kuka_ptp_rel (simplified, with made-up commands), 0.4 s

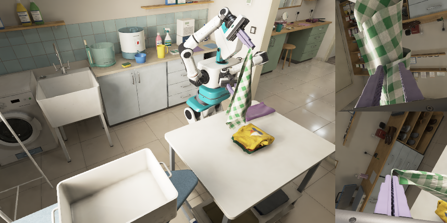R joints -8 147 63 72 -77 85 110, 480 -288 647, 88 -15 -45, -47 -24 -85, 2. L joints 121 -15 -94 99 31 -78 -75, 445 -269 346, 86 -50 -9, 51 86 0, 32. Torso joints 264. Base. Camera 1058 -1193 952, -68 45 -57, 57 82 -3

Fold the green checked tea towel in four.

R: PTP_REL {A1 -0.04, A2 0.10, A3 0.03, A4 -0.25, A5 0.03, A6 0.05, A7 -0.14}
R: GRIP(0.7)
L: PTP_REL {A1 -1.88, A2 -0.15, A3 0.53, A4 -1.54, A5 -1.24, A6 0.48, A7 -1.78}
